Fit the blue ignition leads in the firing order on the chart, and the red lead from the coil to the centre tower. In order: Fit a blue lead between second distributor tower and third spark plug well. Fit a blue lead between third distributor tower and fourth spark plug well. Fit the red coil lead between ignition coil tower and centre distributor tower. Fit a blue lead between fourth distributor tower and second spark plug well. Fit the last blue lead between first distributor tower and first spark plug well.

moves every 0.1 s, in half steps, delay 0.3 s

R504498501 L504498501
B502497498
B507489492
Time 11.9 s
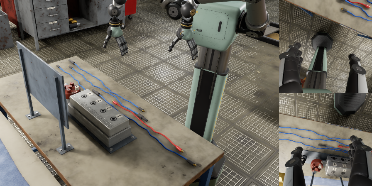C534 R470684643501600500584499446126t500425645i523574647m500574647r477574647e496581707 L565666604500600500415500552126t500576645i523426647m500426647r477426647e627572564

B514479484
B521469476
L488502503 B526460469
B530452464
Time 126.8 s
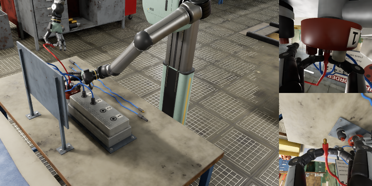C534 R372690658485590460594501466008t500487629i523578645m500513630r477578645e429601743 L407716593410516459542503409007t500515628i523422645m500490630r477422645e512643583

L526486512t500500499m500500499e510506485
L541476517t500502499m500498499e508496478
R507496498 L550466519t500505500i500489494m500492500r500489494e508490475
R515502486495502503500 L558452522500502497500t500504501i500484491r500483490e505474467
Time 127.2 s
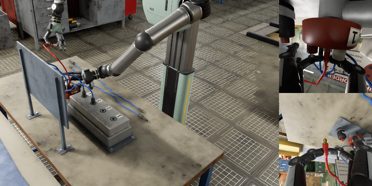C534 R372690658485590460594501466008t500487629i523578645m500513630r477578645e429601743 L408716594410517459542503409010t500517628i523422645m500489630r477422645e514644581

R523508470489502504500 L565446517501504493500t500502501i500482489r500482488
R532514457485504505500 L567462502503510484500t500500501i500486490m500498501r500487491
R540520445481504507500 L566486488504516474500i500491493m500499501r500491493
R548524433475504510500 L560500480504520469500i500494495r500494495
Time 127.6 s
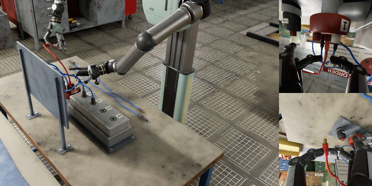C534 R373691656483589458594501465008t500487629i523578645m500513630r477578645e429602744 L419708599410519460541503409020t500521628i523411639m500483630r477410639e514637573

R553524424473506513500e495520493 L554506478504522469500
R554528423471506512500 L552510477505522470500r500498498
R552528426470506513500 L551512478506522468500
R537528442470504513500 L551514478505522467500
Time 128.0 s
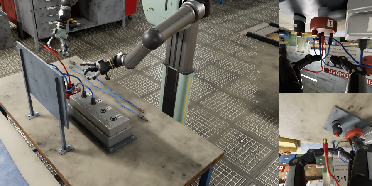C534 R381696643477581446593501462008t500487629i523578645m500513630r477578645e429607745 L432706596412538471530498405021t500520628i523399630m500481631r477399630e528631554

R521524460470502513500 L549514477503522466500
R508520475473500513500 L549514477503520466500e543472469
R499514486477500512500 L551514475503520466500
R498514490478500510500 L551514475503520466500
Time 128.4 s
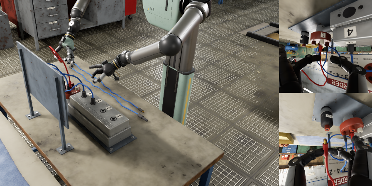C534 R390702628468565431591501459008t500487629i523578645m500513630r477578645e428614741 L443710592420559486514495401021t500520629i523398630m500481631r477398629e545630541

R499514492480500511500 L554516475502520464500
R498512490480500511500 L554516475500520463500
R498512490481500510500 L552516474499518465500
R498514490481500510500 L549516474496518465500
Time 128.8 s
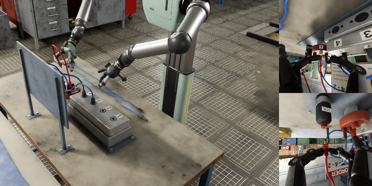C534 R390705625463549421591501458008t500487629i523578645m500513630r477578645e428620739 L454713587436577498498496400021t500520629i523398630m500481631r477398629e550623537

R498514490481500510500 L549518477495520464500e475468505
R498512490479500509500 L549516477493520465500e468466509
R498512490481500510500 L549516477492520467500
R499510492484500510500 L549516477491520465500
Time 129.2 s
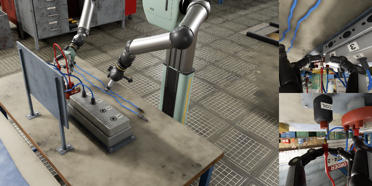C534 R389708622460535415591501458008t500487629i523578645m500513630r477578645e428628734 L465717581458591505482497402021t500520629i523398630m500481631r477398629e548616537

R500506494486500507500 L551518478489518467500
R501502498492500503500 L551518478488518468500
L551518478486520467500
L550516480485520468500
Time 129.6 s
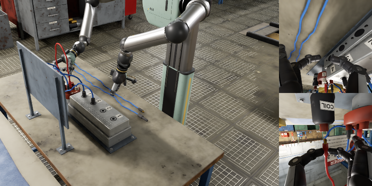C534 R388711620459521411591501458008t500487629i523578645m500513630r477578645e429637729 L476721576483598503467497406021t500520629i523398630m500481631r477398629e542612539

L550518480484520470500
L551518478484520470500
R504498498 L552518479484520470500
L550518480484520470500
